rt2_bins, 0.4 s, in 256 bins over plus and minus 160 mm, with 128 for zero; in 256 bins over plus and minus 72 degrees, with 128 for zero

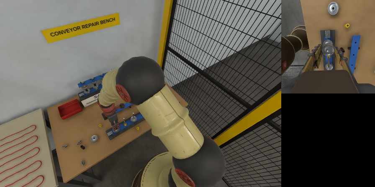R 464 226 118, -1 0 -100, 96 26 -1, 47. Base. Camera 49 173 937, 59 -19 -78, -30 -95 0

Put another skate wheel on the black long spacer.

0 128 128 118 128 128 128 184 128 128 128
